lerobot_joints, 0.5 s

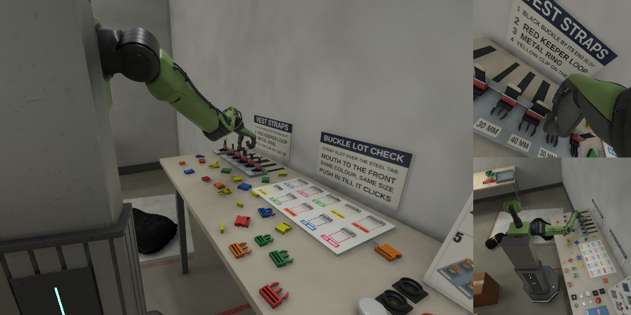R joints 30 39 58 -75 62, 530 -597 85, 1 -2 -100, 20 -98 2, 10, tips 18 28 107, 18 65 107, 7 43 71, -10 40 63. Torso joints 750. Base. Camera -588 -246 439, 92 -24 -32, -25 -97 1
{"j1.pos": 30.4, "j2.pos": 39.1, "j3.pos": 58.1, "j4.pos": -74.7, "j5.pos": 62.2, "grip.pos": 11, "thumb_x.pos": 17.6, "thumb_y.pos": 28.2, "thumb_z.pos": 106.9, "index_x.pos": 18.1, "index_y.pos": 64.7, "index_z.pos": 107.2, "middle_x.pos": 6.6, "middle_y.pos": 42.7, "middle_z.pos": 70.8, "ring_x.pos": -9.9, "ring_y.pos": 40.0, "ring_z.pos": 63.2, "t1.pos": 750.3, "forward.pos": 0.0, "left.pos": 0.0, "turn_left.pos": 0.0}

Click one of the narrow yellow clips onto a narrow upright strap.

{"j1.pos": 30.5, "j2.pos": 39.3, "j3.pos": 58.9, "j4.pos": -75.6, "j5.pos": 62.0, "grip.pos": 14, "thumb_x.pos": 17.6, "thumb_y.pos": 25.8, "thumb_z.pos": 110.9, "index_x.pos": 17.1, "index_y.pos": 69.7, "index_z.pos": 114.2, "middle_x.pos": 5.6, "middle_y.pos": 43.8, "middle_z.pos": 78.7, "ring_x.pos": -9.9, "ring_y.pos": 40.0, "ring_z.pos": 64.9, "t1.pos": 750.3, "forward.pos": 0.0, "left.pos": 0.0, "turn_left.pos": 0.0}
